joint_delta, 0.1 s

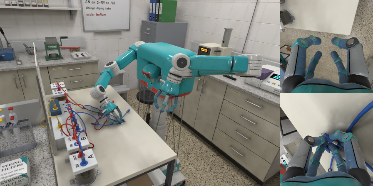R joints 74 -1 -67 43 108 -74 143, 410 148 19, -42 50 -76, -20 -87 -46, 8, tips 0 -7 123, 17 0 123, 0 14 121, -5 0 124. L joints 92 120 -79 134 -78 75 -101, 325 440 244, 31 1 -95, -67 -70 -22, 34, tips 0 24 123, 23 0 123, 0 -24 123, -23 0 123. Torso joints 505. Base. Camera 760 979 649, -45 -78 -44, -87 49 4

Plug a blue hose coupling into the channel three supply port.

R502504501510499498508492t500505497i492500497m500495498r509500494 L500500500500500500500501t500500500i500500500m500500500r500500500 B500500500
